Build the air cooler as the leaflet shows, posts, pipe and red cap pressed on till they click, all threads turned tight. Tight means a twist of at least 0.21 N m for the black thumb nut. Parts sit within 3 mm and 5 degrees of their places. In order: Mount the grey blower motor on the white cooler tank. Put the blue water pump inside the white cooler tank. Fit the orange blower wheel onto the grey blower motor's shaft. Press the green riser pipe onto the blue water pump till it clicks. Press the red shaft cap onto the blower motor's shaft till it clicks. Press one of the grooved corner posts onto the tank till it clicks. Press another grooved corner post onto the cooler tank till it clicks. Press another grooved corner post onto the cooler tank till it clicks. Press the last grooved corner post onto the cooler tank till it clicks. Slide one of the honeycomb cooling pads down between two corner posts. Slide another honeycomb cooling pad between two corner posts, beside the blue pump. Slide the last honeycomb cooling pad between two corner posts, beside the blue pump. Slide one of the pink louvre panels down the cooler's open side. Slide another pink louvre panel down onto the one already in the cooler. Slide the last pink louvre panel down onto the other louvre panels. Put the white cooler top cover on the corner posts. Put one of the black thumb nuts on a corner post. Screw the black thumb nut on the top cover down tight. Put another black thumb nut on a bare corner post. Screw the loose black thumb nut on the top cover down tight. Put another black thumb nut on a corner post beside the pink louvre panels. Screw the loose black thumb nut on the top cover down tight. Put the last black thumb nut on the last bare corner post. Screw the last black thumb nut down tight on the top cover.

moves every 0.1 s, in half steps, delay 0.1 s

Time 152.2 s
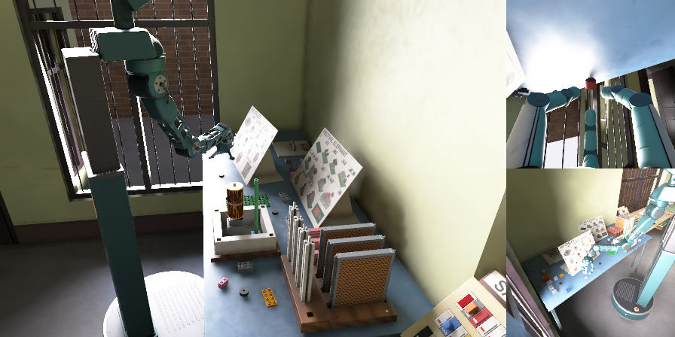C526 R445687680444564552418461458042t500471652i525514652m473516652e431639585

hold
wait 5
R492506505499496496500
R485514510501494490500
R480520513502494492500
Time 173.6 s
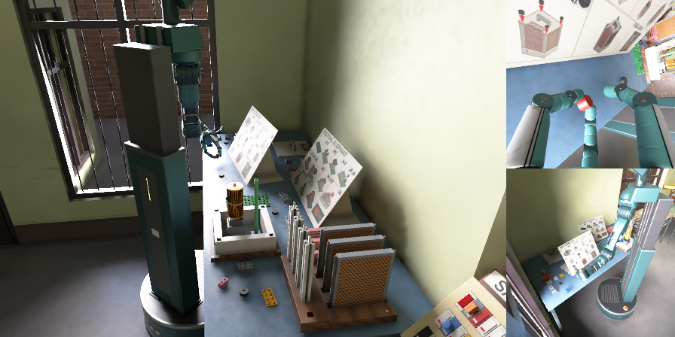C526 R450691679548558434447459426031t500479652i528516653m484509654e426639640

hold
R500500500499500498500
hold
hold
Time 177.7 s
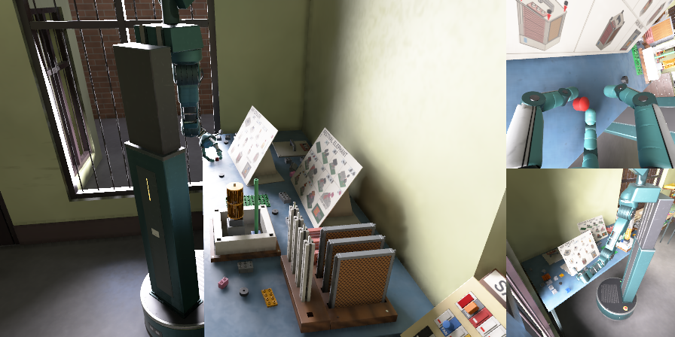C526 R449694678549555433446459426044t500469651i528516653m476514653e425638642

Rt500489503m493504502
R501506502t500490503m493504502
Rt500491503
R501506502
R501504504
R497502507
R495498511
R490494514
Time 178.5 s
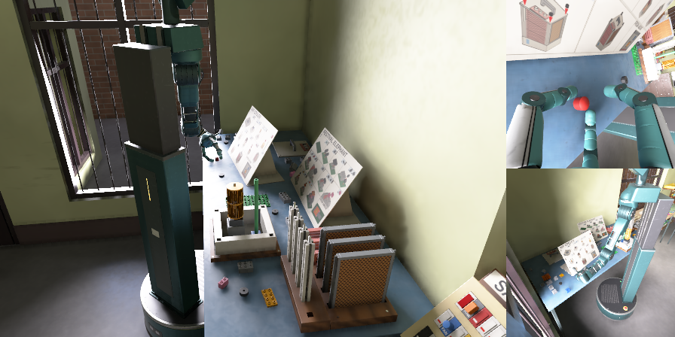C526 R449694679549555433446459426049t500466652i528516653m472516655e424637643

R488490518t500503499m500500499
R485486522t500508498m502499499
R482478527t500507498m502499499
R480476528t500501500m500500499
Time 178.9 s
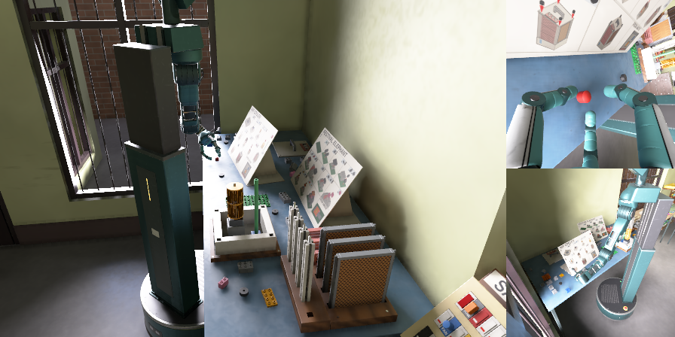C526 R446691684549556433446458426047t500470651i528516653m472516654e423634647

R486484519t500497501
hold
Rt500498501
hold
R500498500m500500499
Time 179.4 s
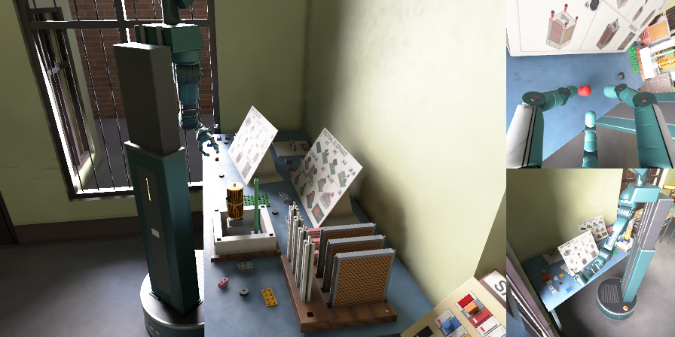C526 R444689686549556433447458426049t500467652i528516653m472516653e421632650

R500490500e500490500
R500476500e500474500
R500460500e500460500
R500448500e501456497
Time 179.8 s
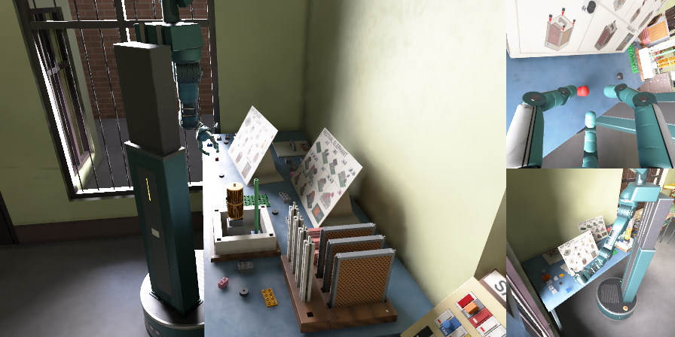C526 R444685686549556433447458426049t500467653i528516653m472516652e421627650

R500444500e501458497
R502450499e501460497
R502456499e500458500
R500460500e500456500
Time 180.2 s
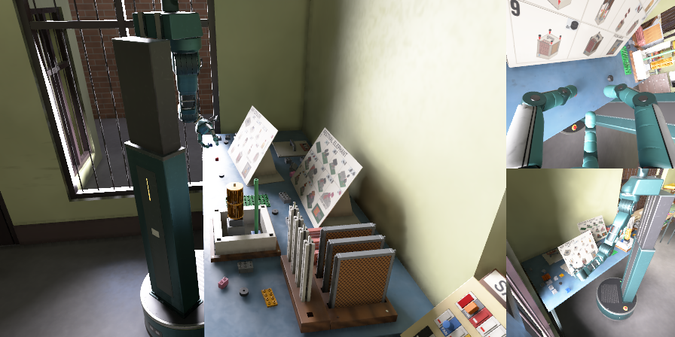C526 R444675686549556433447458426049t500467653i528516653m472516652e422619649

R500466500e499454503
R499480498e499462506
Re499482503
hold
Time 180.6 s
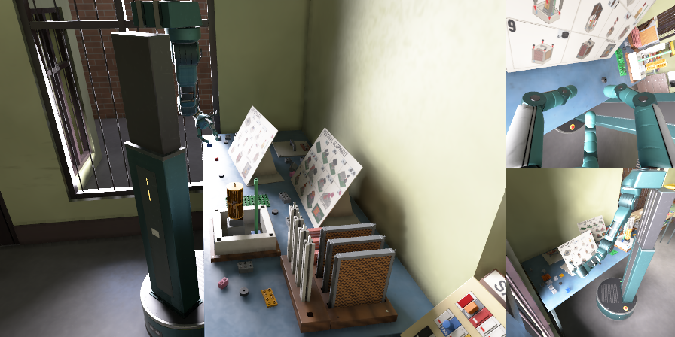C526 R444669686549556433447458426049t500467653i528516653m472516652e421611650

hold
hold
R502512489513510506500t500501500i499499500
R503524476525520510500t500505500i496497500m504498500
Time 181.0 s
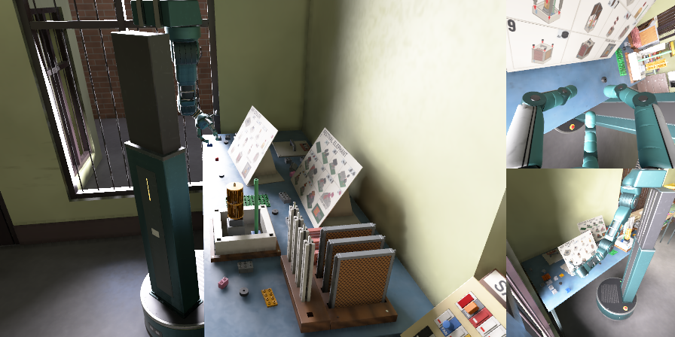C526 R444669686549556433446459426049t500467653i528516653m472516652e422613648

R506534470535528513500
R507534474540532514500t500505500i496497500m504498500
R507534478545532514500t500504500i497498500m504498500
R508530483545532514500t500504499i495497499m504498499
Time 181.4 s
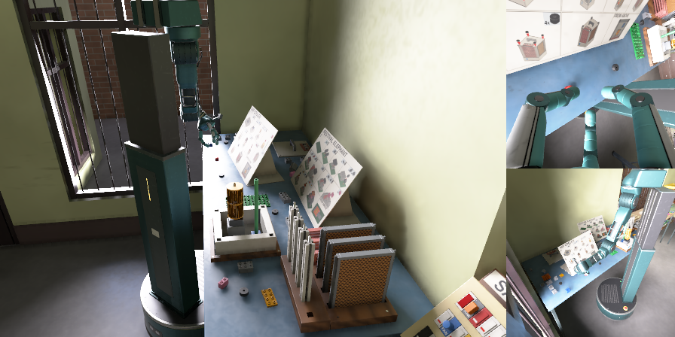C526 R444676681529577443435472430039t500473652i524514653m476514652e428622635

R508524487545532514500t500501500i498499500m501499500
R511518491544532512500m501500500
R512512492543532510500
R514506496544532509500
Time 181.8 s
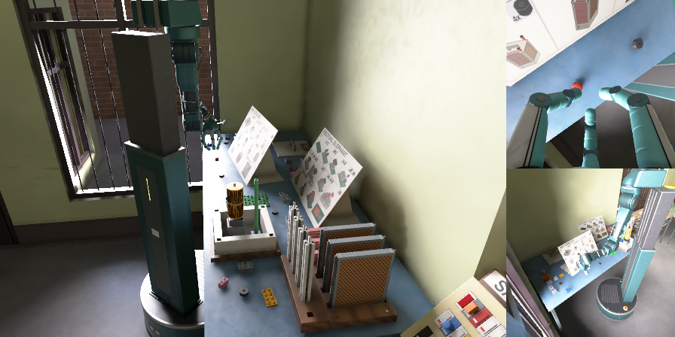C526 R446682679511594466421487440034t500475652i521512652m478513652e432627620

R516500499544532509500
R516498499540528507500
R512510500529520505500
R507522500518514502500
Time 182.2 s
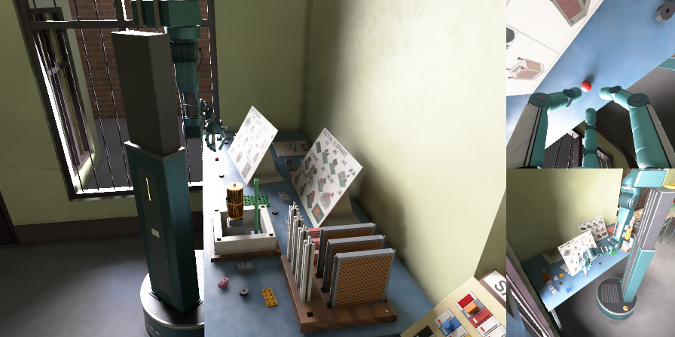C526 R449682679501600495410498456034t500474652i521512652m478513652e434630608

R504518502
R503508501503502501500
hold
hold
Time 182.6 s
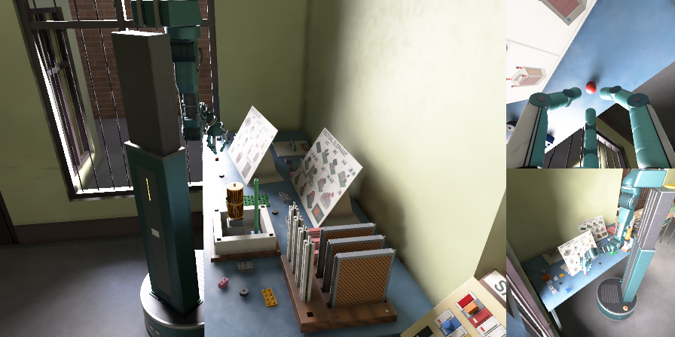C526 R449685680500600500408500460034t500474652i521512652m478513652e434630606

hold
hold
hold
R498520501
